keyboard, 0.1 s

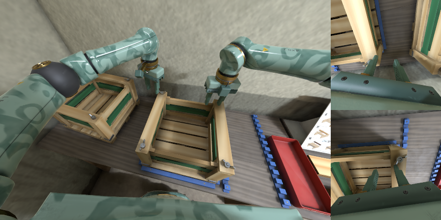R 213 358 341, 0 100 0, 100 0 -6, 44. L -63 357 430, 0 100 0, -81 0 58, 44. Base. Camera 1383, 0 77 64, 100 0 0

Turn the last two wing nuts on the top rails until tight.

R> w7 q4 x1 L> d4 r1 w6 q3
